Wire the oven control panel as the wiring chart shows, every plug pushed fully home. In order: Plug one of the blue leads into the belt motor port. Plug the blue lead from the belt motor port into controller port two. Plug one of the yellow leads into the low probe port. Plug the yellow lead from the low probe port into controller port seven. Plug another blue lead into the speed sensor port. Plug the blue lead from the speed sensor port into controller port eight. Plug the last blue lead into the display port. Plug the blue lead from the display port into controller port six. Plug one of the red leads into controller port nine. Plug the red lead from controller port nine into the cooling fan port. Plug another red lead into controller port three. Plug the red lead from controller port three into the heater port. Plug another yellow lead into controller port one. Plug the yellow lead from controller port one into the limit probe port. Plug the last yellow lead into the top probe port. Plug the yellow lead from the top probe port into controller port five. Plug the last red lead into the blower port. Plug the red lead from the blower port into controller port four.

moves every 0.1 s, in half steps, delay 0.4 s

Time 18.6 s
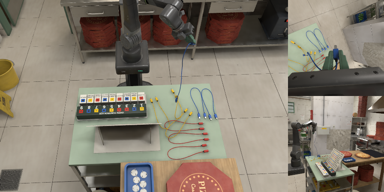C554 R564754520563578497574439472014e475710599

R433588494469466497500
R421586490462468498500
R412582487459468500500
R403576486458468503500
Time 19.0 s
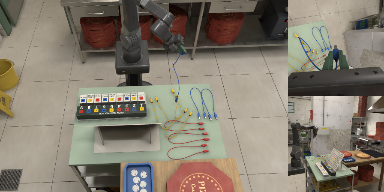C554 R552773519564576501576436493014e473710600

R396572483456470504500
R392570483456470507500
R391568481455470509500
R388568481455470514500
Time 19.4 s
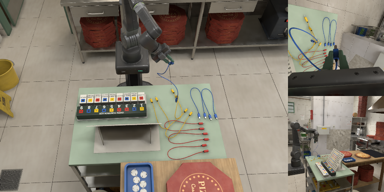C554 R535792517566575496573438529014e471710602

R385568480456470516500
R386568482457468517500
R386570482461468520500
R392576483464466522500
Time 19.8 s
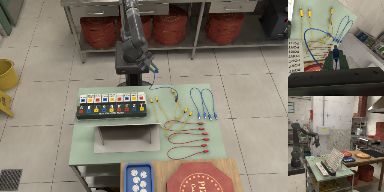C554 R512806513564575486565456562014e471710601

R397582485469462522500
R411588488476458518500
R425592489481458515500
R441592494486458512500
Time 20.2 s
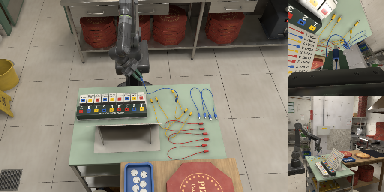C554 R487821510559577477551486585014e470711591

R456588500493462508500
R471580502503470505500
R481574504511478503500
R491562505513480502500
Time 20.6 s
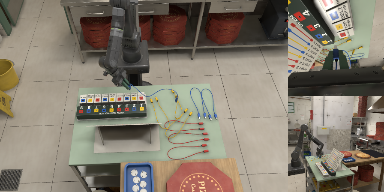C554 R469841508556581481524506597014e463715570

R497550506510482501500
R498528505505488502500
hold
hold
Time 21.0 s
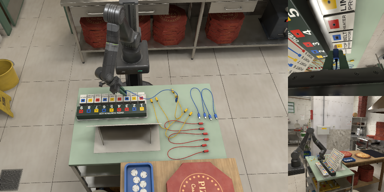C554 R463859508557582498500502600014e454728546

hold
hold
hold
R504498502
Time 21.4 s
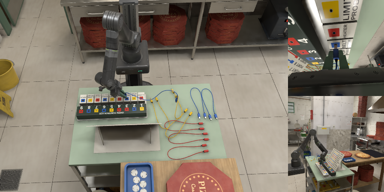C554 R463863509556583503495500600014e453730542

hold
hold
hold
R501500502
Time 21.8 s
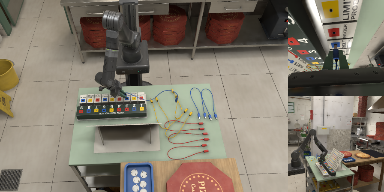C554 R463863509556583503495500600014e453730542

R504502502
R508502502
R508504502
R504506502
R501508502499500498500
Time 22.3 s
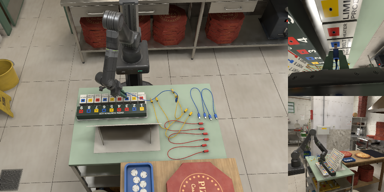C554 R463863509556583503495500600014e454730542

R501506502
R501508502
R501510502
R501510502
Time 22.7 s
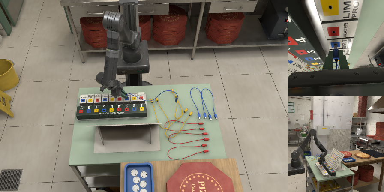C554 R464864509556583503495500600014e454731541

R501512502
R501514502
R501514502
R501516502
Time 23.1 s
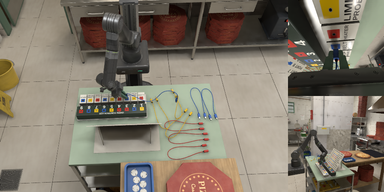C554 R464866509557582503495500600014e453732540

R501518502
R501518502
R501500502500500500500
R501500502500500504500
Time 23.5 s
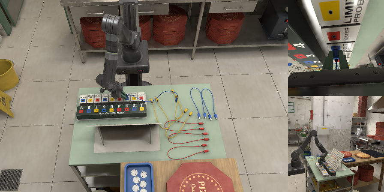C554 R464868509557582503495500600014e452734538

hold
hold
R501500502500500500500
hold
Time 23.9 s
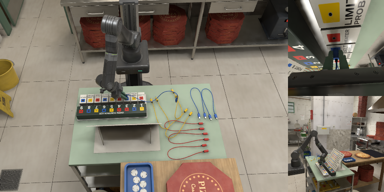C554 R464868509558581503495500600014e452734537

R501500502500500500511
R501500502499500503500
hold
hold
